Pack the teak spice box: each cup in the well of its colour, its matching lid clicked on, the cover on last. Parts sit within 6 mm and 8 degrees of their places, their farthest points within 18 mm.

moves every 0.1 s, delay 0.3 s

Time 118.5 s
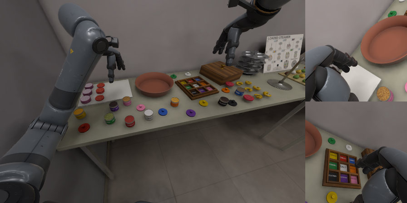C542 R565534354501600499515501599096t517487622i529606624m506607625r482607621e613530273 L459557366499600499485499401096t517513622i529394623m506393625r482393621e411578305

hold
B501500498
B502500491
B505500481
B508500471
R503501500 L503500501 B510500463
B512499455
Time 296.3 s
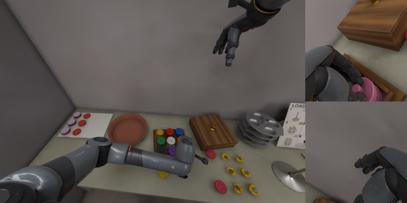C542 R565534354501600499515501599096t517487622i529606623m506607625r482607621e613530273 L547661325500600500464500407010t516468623i525441624m506441624r487458556e448603298

Li501492500r500500506
Lt500504500m500496500r500501505
Lr500501505
Lr500501504
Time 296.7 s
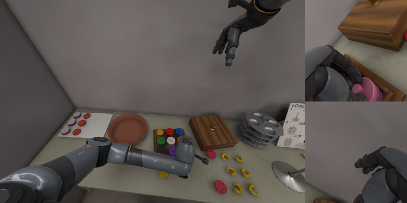C542 R565534354501600499515501599096t517487622i529606623m506607625r482607621e613530273 L547660325500600500464500407020t516472623i525435624m506435624r487458558e448603298

L499498500r500500503
L500491500r500500502
L500483500
L496481497500499500500
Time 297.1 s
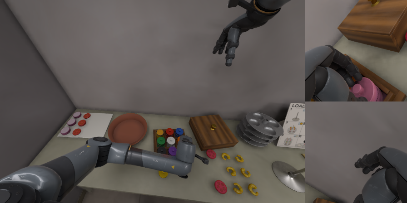C542 R565534354501600499515501599096t517487622i529606623m506607625r482607621e613530273 L547660325500600500464500407029t516476623i526431624m506431624r487460565e448603298

L490484492500497500500
L480491484500495500500e485503497
L470497476500493500500e477506493
L463501471500491501500e473509487
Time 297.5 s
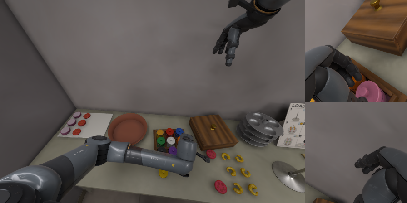C542 R565534354500600499515501599096t517487622i529606623m506607625r482607621e613530273 L546654324500600500464500407029t516476623i526430624m506431624r487460567e446602299

L460504468500491501500e472510483
L460509468500491501500e471509481
L462514469499491501500e472509479
L469520475499492500500e477507481
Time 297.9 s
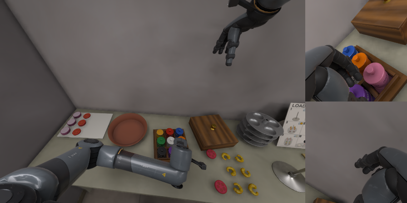C542 R565534354500600499515501599096t517487622i529606623m506607625r482607621e613530273 L535652315500600500474500403029t516476623i526430624m506431624r487460567e437604295

L476525481500494500500
L486524489500496501500
L493520495
L498512498
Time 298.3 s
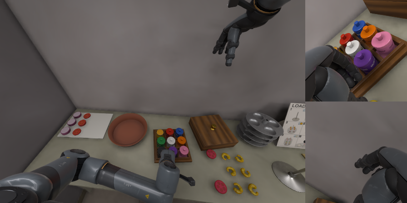C542 R565534354500600499515501599096t517487622i529606623m506607625r482607621e613530273 L519658302500600499486499401029t516476623i526430624m506431624r487460567e425608287

hold
hold
hold
L501507499t500499500i500501500m500502500
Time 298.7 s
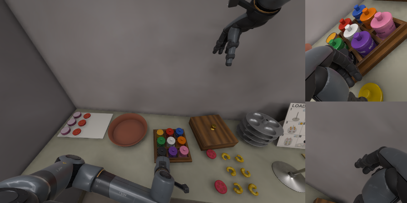C542 R565534354501600499515501599096t517487622i529606623m506607625r482607621e613530273 L514666299499600500490499401029t516476623i526430624m506431624r487460567e423609283

L501514499t501499500i500500501m500501500
L500515499t501491499i500504500m500504499r500500498
L500513500t500497500m500504500r500500501e501500500
L500509500t500497501i499506500m500504501r500500501e501499502
